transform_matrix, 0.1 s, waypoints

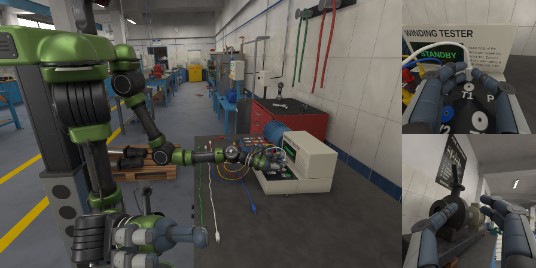R 339 -611 1340, 43 -69 58, -90 -35 26, 40, tips 0 -29 145, 12 28 147, -12 28 146. L 777 60 1059, 98 14 -11, 13 -99 -10, 7, tips 0 12 145, 12 -13 146, -12 -11 146. Base. Camera 364 -784 1531, 4 94 -35, 100 -5 -3
right matrix: -0.025 -0.902 0.430 0.339 0.635 -0.347 -0.690 -0.611 0.772 0.256 0.582 1.340; gripper: 0.040; thumb: 0.000 -0.029 0.145; index: 0.012 0.028 0.147; middle: -0.012 0.028 0.146
left matrix: 0.119 0.132 0.984 0.777 -0.085 -0.986 0.143 0.060 0.989 -0.101 -0.106 1.059; gripper: 0.007; thumb: 0.000 0.012 0.145; index: 0.012 -0.013 0.146; middle: -0.012 -0.011 0.146
base: 0.000 0.000 0.000

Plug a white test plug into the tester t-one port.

right matrix: -0.028 -0.900 0.435 0.339 0.635 -0.351 -0.688 -0.611 0.772 0.257 0.582 1.340; gripper: 0.041
left matrix: 0.120 0.132 0.984 0.777 -0.095 -0.985 0.143 0.060 0.988 -0.111 -0.105 1.043; gripper: 0.000; thumb: 0.000 -0.004 0.138; index: 0.012 0.002 0.140; middle: -0.012 0.003 0.140
base: 0.000 -0.001 0.000
